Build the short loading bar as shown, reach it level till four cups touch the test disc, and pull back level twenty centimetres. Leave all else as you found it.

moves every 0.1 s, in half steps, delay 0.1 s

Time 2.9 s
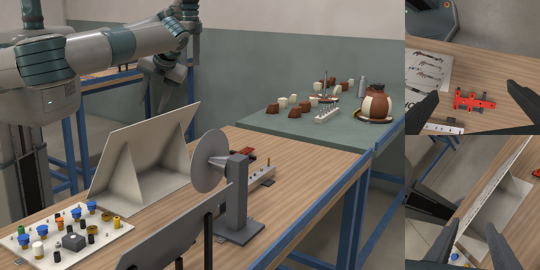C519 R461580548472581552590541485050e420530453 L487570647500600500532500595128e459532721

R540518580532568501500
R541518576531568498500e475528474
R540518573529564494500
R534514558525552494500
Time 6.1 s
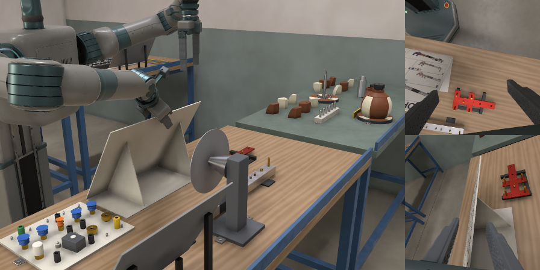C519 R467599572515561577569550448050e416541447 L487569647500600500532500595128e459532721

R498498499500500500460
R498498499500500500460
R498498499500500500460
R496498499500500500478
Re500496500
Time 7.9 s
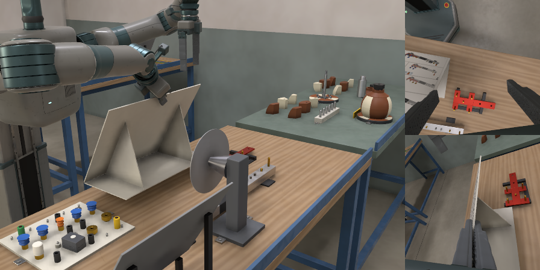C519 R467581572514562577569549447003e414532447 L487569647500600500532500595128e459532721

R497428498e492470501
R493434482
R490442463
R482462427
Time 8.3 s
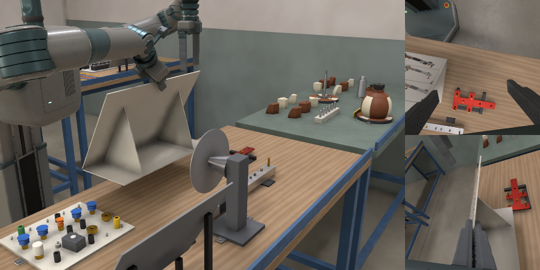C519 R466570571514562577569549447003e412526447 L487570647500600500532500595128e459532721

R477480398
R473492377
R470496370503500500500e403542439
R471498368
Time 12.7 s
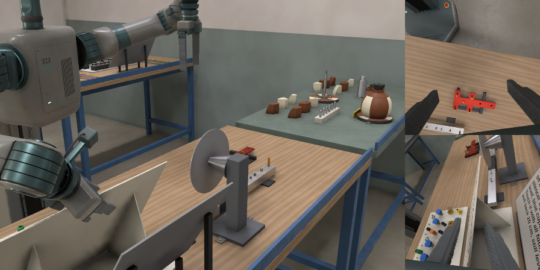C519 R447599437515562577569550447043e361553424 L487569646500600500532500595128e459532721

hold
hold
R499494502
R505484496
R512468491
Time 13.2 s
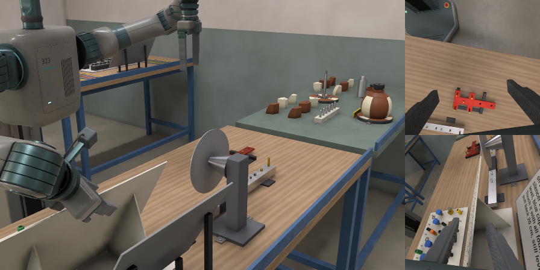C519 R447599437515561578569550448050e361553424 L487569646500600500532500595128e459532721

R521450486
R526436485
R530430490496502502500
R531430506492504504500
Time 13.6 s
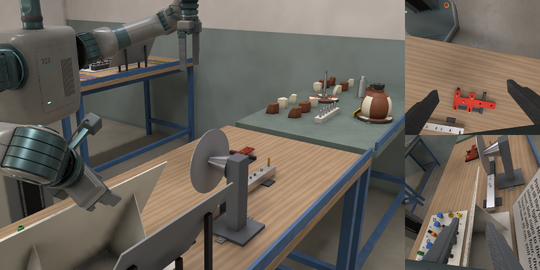C519 R451591434515561578569550448050e366551424 L487569646500600500532500595128e459532721

R532438544484508508500
R532444584476512509500
R533450615468514513500e487456500
R534454628463512512500e506450505
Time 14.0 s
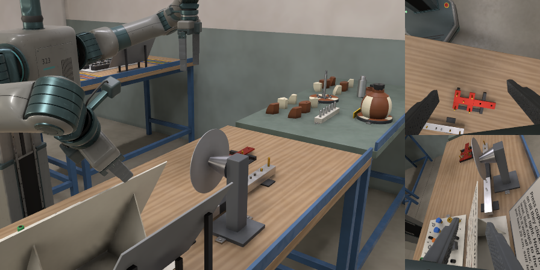C519 R457581442515570570564547439050e368546425 L487569646500600500532500595128e459532721

R536460635462508514500e533444512
R535468636460502513500
R534476638459496512500
R531482638457488510500
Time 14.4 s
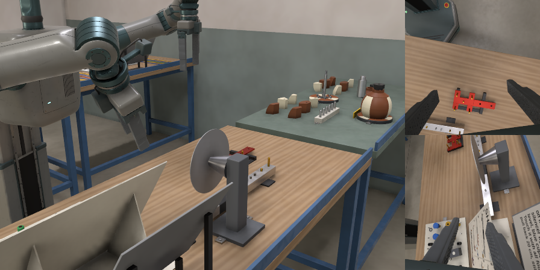C519 R464575465511585551558536427050e371537426 L487569646500600500532500595128e459532721

R531488638457482508500
R531492638456476505500e625434564
R532496637455472504500e631432579
R533496632456470502500e630432590
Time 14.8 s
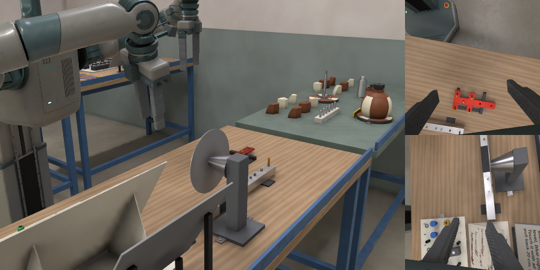C519 R470573488503596528564520426050e389526434 L487569646500600500532500595128e459532721

R531498618460472500500e616440592
R527498600467476498500e597450588
R519498572477482498500
R510496547486488499500
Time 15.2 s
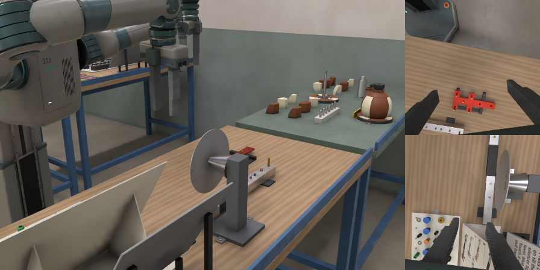C519 R476573509500600505576503435050e409515449 L487570647500600500532500595128e459532721

R503496522494494498500
hold
hold
R497498500500500500500
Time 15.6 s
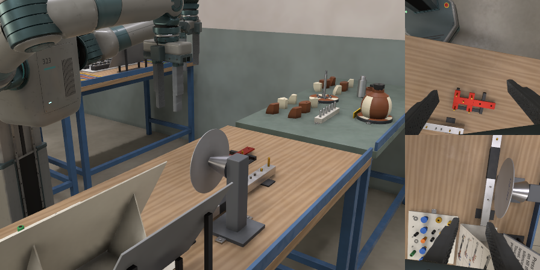C519 R477573513500600500578500437050e414512455 L487569647500600500532500595128e459532721

hold
hold
hold
B501504500
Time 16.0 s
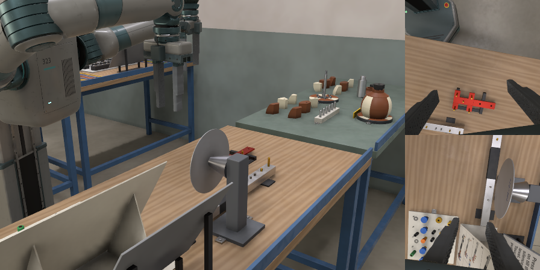C519 R477573513500600500578500437050e415512455 L487570647500600500532500595128e459532721

B504511500
B507520500
B510528500
R502500507 B512535500
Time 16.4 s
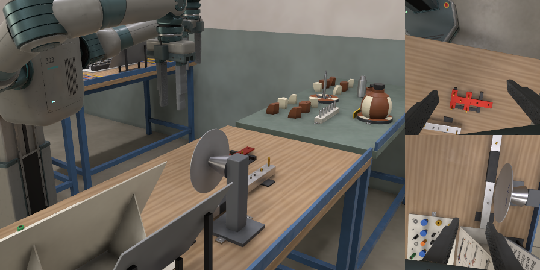C519 R480573517500600500578500437050e418512459 L490569650500600500532500595128e462532725

B515542500
B517548500
B519554500
B520558500
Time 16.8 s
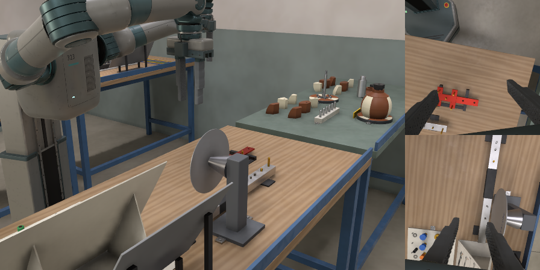C519 R492573533500600500578500437050e429512473 L503569667500600500532500595128e473532739

B521562500
B522566500
B523568500
B524569500
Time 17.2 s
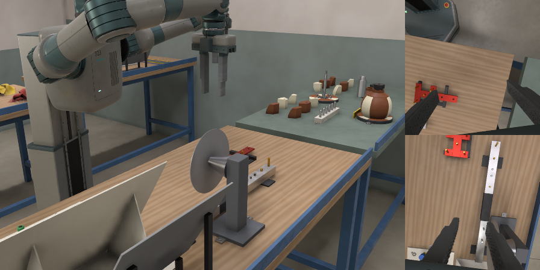C519 R509573556500600500578500437050e445512495 L520569689500600500532500595128e490532761

B524568501
B524567501
B523565500
B521563500
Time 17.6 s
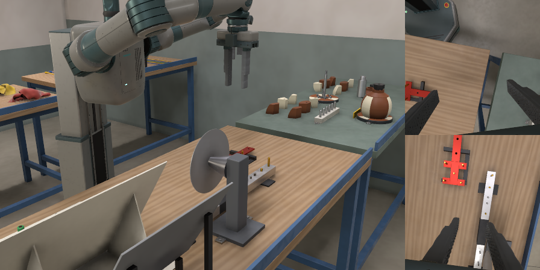C519 R529573581500600500578500438050e464512519 L539570714500600500531500595128e508532785

B520559500
B519554500
B517548500
B514541500
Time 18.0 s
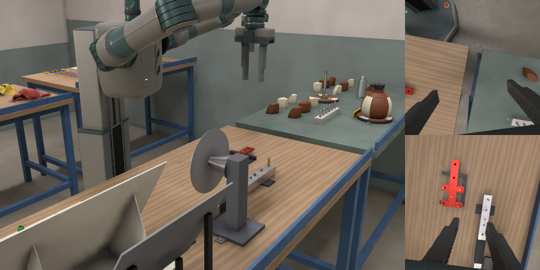C519 R544572601500600500578500438050e480512540 L554570735500600500531500595128e525532806

B512534500
B509527500
B507519500
B504511500
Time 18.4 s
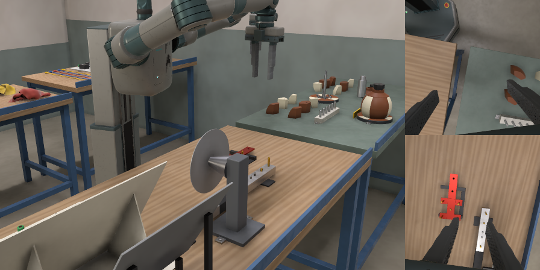C519 R553573612500600500578500438050e490512553 L563570746500600500531500595128e535532819

hold
hold
hold
hold
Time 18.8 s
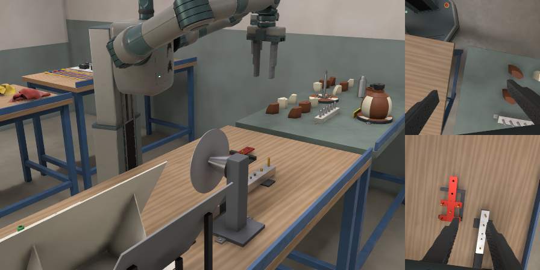C519 R554573613500600500578500438050e492512555 L564569747500600500532500595128e536532821

hold
R493508490499500502508
R484520471495500504500
R471542438491500506500
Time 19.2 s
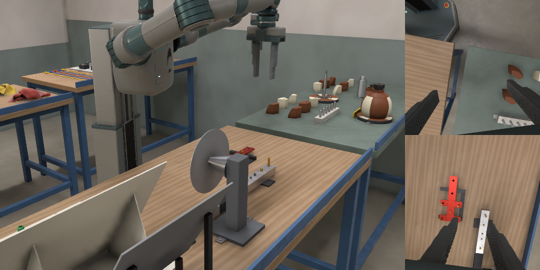C519 R554573613499600499578500438059e492512555 L564570748500600500531500595128e536532822

R461560413487500510500
R453574392483498512500
R449582384482498514500e466538459
R447586380481498516500
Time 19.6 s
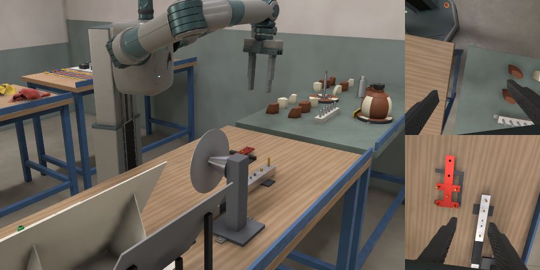C519 R547584598494599492578500438058e488517549 L564569747500600500532500595128e536532822

R446586379481500516500
R446586379481500516500
R447586378479498514500
R447586378479498514500e466540469
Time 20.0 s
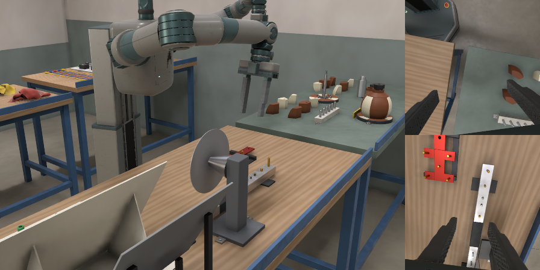C519 R539599578485597481579500438058e481524542 L564569747500600500531500595128e536532822

R448588383480498513500
R451588396483500512500
R454590408487500510500
R460590423490500507500
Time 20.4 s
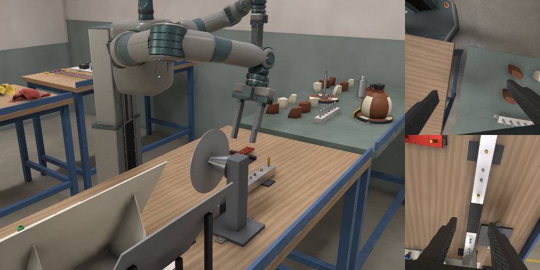C519 R530615558477593471579500439058e474532537 L564569747500600500531500595128e536532822

R464590435492498504500
R467586450
R470580460
R476564472
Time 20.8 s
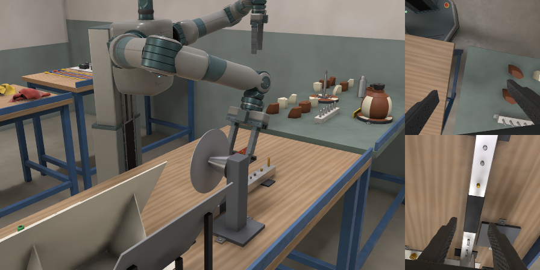C519 R524630547474591467579500439058e470540533 L564569747500600500531500595128e536532822

R484546481e497516498
R492524491500500500500e506508502
hold
hold
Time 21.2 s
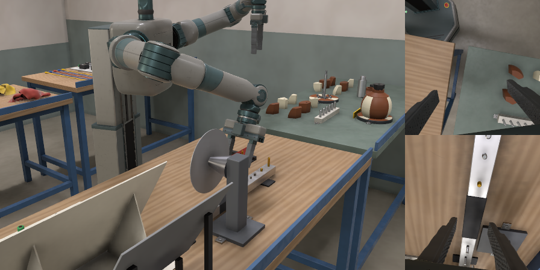C519 R522638544474591467579500439058e468544532 L564569747500600500532500595128e536532822

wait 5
R499498502
hold
hold
R496512495
R491526488
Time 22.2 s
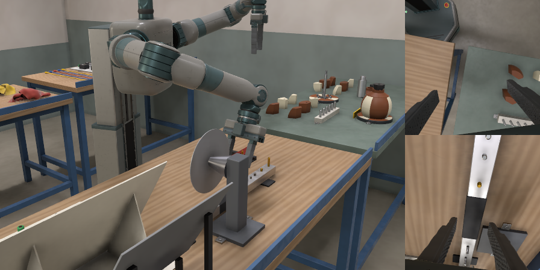C519 R522638544474591467579500439058e468544532 L564569747500600500531500595128e536532822

R486542482
R484550478
R484550478
R484546481
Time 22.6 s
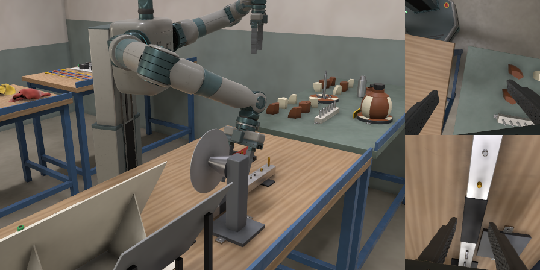C519 R521644541474591467579500439058e468547532 L564569747500600500531500595128e536532822

R485542484498500499500
R486540485 L497498500
R487536488
R488528489
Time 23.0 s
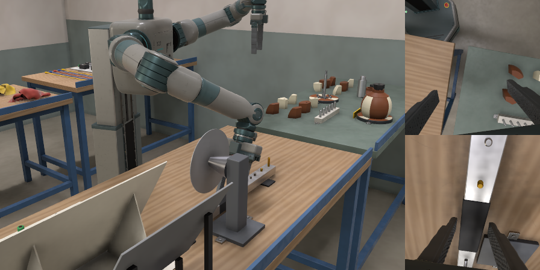C519 R518652538474591466579500439058e466551531 L564569747500600500531500595128e536532822

R492518494
hold
hold
hold
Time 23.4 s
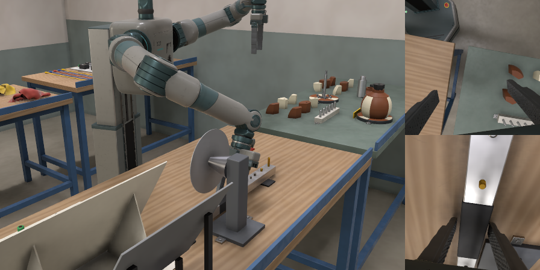C519 R517656537474591466579500439058e466553531 L564569747500600500531500595128e536532822

R497498500500500500460
R498498499500500500460
R498498499500500500460
R500498500500500500490
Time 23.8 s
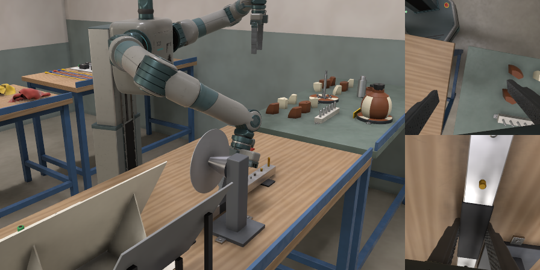C519 R517657537474591466579500439042e466553531 L564569747500600500531500595128e536532822

R500498500500500500490
R500498500500500500490
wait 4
R498490503
R495482506
R489480522
R483478540e504486501
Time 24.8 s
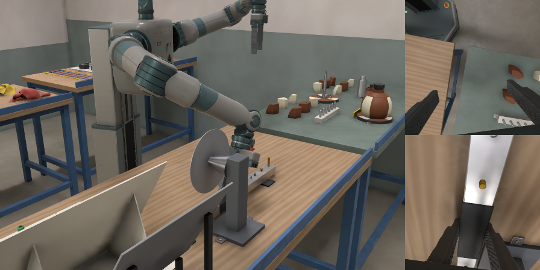C519 R517656537474591466580500439043e465553531 L564569747500600500531500595128e536532822

R482484554
R489482564
R509484574
R529486584
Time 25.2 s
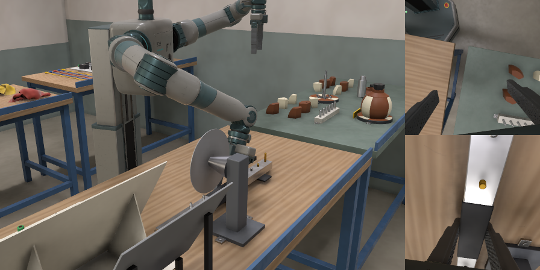C519 R514655544474591466579500439043e466552531 L564569747500600500531500595128e536532822

R544492588
R553494590
R554492591e586504549
R555492589e585506554
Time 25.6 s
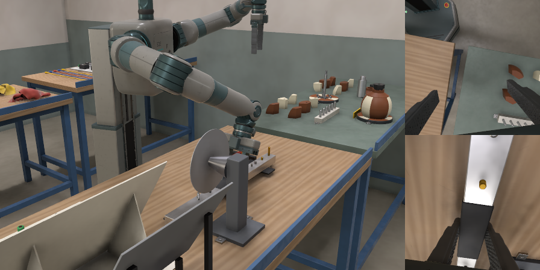C519 R521654559474591466579500439043e478553536 L564569747500600500531500595128e536532822

R555492589e584508558
R555492589e582510561
R555492589e579510565
R557492588e577510568
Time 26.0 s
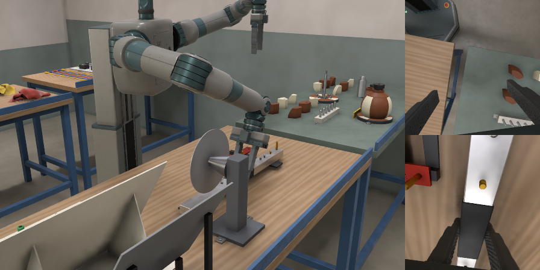C519 R531654574474590466579500439043e492555546 L564569747500600500531500595128e536532822

R557492588e573512570
R555492589e570512573
R555492589e568512576
R554492588e562510574
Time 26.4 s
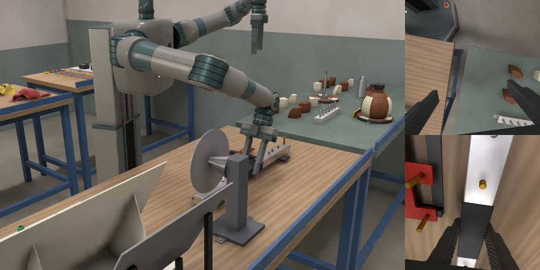C519 R541654589474590466579500439043e504557557 L564569747500600500531500595128e536532822

R555492586e560508577
R555492586e559512584
R555492586e557512588
R552492584e549512584
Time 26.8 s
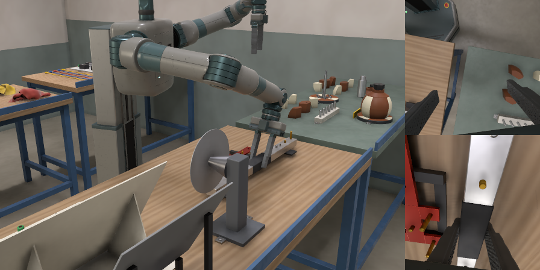C519 R551654604474590466579500439043e515559570 L564570747500600500532500595128e536532822

R543496570e539514572
R532500551e528512556
R517506530e518512539
R508508513e510512523
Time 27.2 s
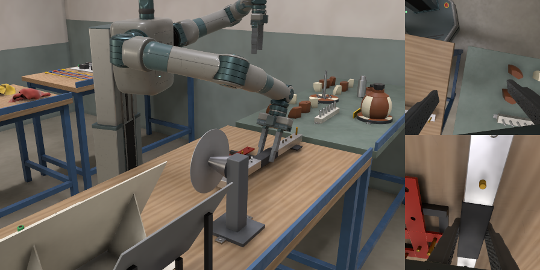C519 R559654617474590466579500439043e522561583 L564570747500600500531500595128e536532822

R502502504e504508511
Re502504507
hold
hold
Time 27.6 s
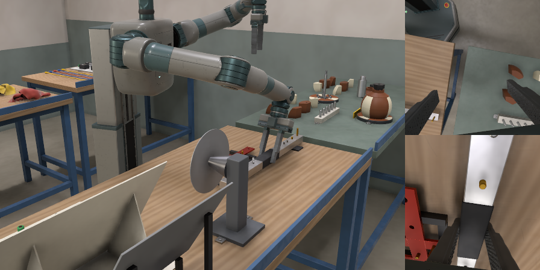C519 R561656618474591466579500439043e523562585 L564569747500600500532500595128e536532822

hold
R497498500500500500515
hold
hold
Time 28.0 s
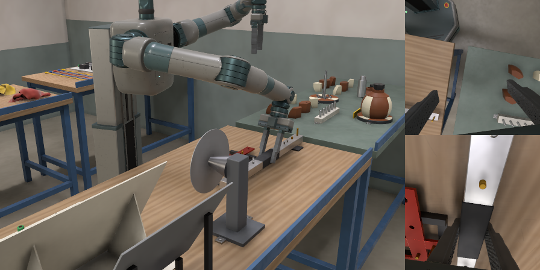C519 R561656618474591466579500439046e523562585 L564569747500600500531500595128e536532822

hold
R498500499
R502486504
R504466511
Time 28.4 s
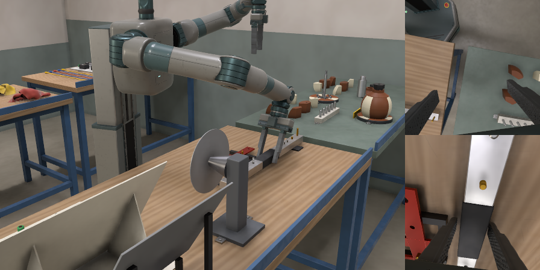C519 R561656619474591466579500439058e523562585 L564570747500600500531500595128e536532822

R511444518
R515428524
R513416530501500498500
R501412528505500496540
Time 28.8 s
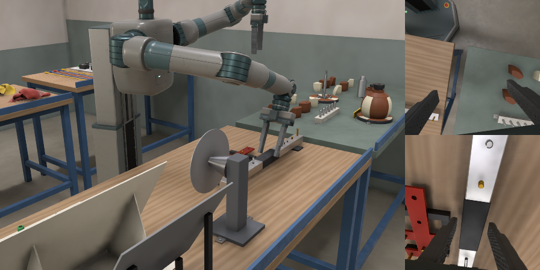C519 R563649621474591466579500439058e524558587 L564569747500600500531500595128e536532822

R461434518516500489540
R418462503526500482540
R380486490534500475522e412486354
R359496484539500472500e389496339
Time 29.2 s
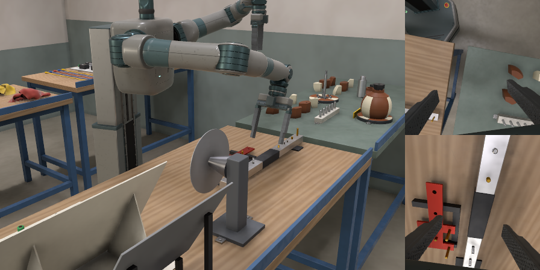C519 R559637625480594473580500440114e520551579 L565570748500600500532500595128e536532821

R361504485538500473500
R373514489534500478500
R408524496525500486500
R444530498516502492500
